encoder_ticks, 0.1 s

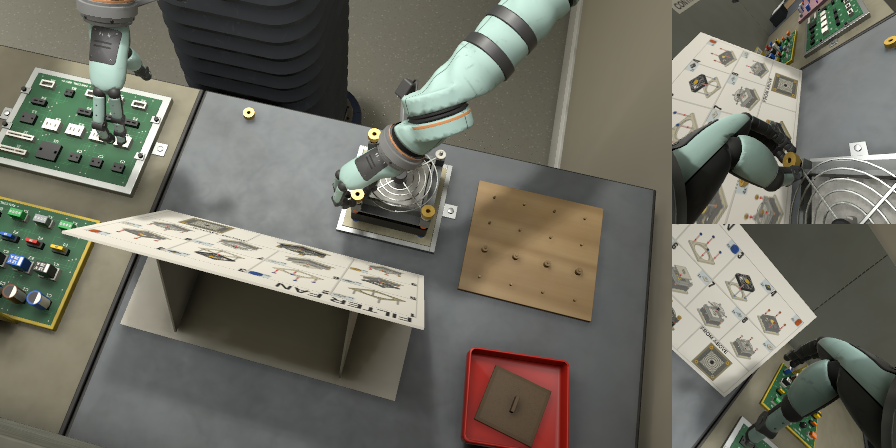R joints 122 25 -119 104 -126 59 -80, 462 15 244, 0 0 -100, 100 0 0, 81, tips 13 -10 103, 18 89 104, 3 90 105. L joints 38 75 -60 98 107 -40 -24, 441 312 96, 0 1 -100, -61 79 1, 14, tips 13 -26 104, 20 -53 105, 5 -52 105. Torso joints 375. Base. Camera 841 386 933, -38 -10 -92, -25 97 0
3432,2334,694,3235,615,2718,1132,81,13,-10,103,18,89,104,3,90,105,2484,2898,1366,3162,3271,1591,1780,14,13,-26,104,20,-53,105,5,-52,105,375,0,0,2048

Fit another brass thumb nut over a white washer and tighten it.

3434,2334,695,3234,619,2718,1129,81,13,-10,103,18,89,104,3,90,105,2498,2825,1424,3028,3528,1324,1444,1,13,-30,103,19,-49,104,5,-49,104,374,0,0,2048
